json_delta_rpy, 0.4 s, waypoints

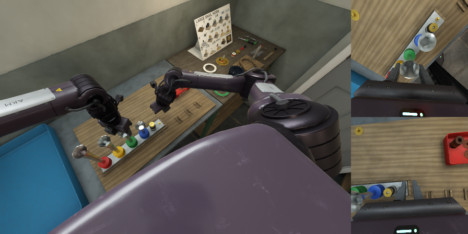R 496 -187 142, 37 5 -93, 14 -99 0, 16. L 441 26 194, 0 0 -100, -76 -65 0, 49. Camera 112 -39 752, 41 -27 -87, -55 -83 0

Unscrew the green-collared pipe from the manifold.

{"right": {"position": {"x": 0.2, "y": 0.2, "z": -0.5}}, "left": {"position": {"x": 0.1, "y": 0.7, "z": 4.3}, "rotation": {"roll": 0.1, "pitch": 0.1, "yaw": 39.5}, "grip": 0.35}}
